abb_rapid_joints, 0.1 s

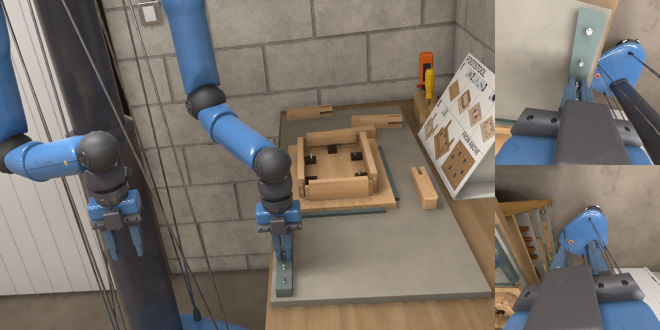R joints -20 -18 124 0 -106 50, 305 -134 167, 1 0 -100, -50 -87 0, 40. L joints -7 -2 89 0 -86 -33, 415 171 52, 0 0 -100, -64 -76 0, 11. Torso joints 831. Base. Camera 1193 -375 753, -76 47 -44, 58 80 -13
T_ROB_R: MoveAbsJ [-20.0,-18.0,123.8,-0.1,-105.6,49.9], vmax, fine, tool0;
T_ROB_R: g_MoveTo 39.9;
T_ROB_L: MoveAbsJ [-7.4,-2.2,88.7,0.1,-86.3,-32.7], vmax, fine, tool0;
T_ROB_L: g_MoveTo 11.0;
Set_torso [831.4];
Set_base [0.0,0.0,0.0];

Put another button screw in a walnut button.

T_ROB_R: MoveAbsJ [-20.0,-17.9,123.8,-0.1,-105.7,49.9], vmax, fine, tool0;
T_ROB_L: MoveAbsJ [-7.4,-2.2,88.3,0.0,-85.7,-32.8], vmax, fine, tool0;
T_ROB_L: g_MoveTo 0.0;
Set_base [0.0,0.1,0.0];
